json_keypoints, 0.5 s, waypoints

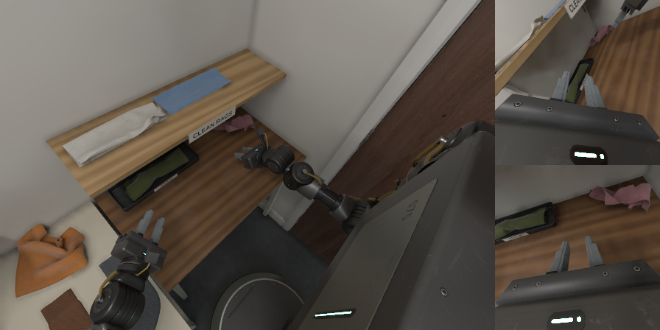R 547 -284 143, 77 -5 -63, -6 -100 0, 30. L 503 115 249, 60 -76 -25, -64 -27 -72, 29. Camera 224 172 868, 30 -49 -82, -73 -67 13
{"right": {"points": [454.1, -278.1, 218.8, 548.6, -258.5, 143.2, 545.6, -308.7, 143.1]}, "left": {"points": [430.7, 206.0, 279.4, 487.2, 108.4, 231.7, 518.6, 121.5, 267.1]}}

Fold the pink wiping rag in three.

{"right": {"points": [519.4, -426.3, 162.8, 607.3, -440.7, 78.6, 585.7, -486.1, 78.8]}, "left": {"points": [420.9, 193.9, 236.2, 478.2, 90.7, 203.4, 516.0, 119.2, 216.4]}}
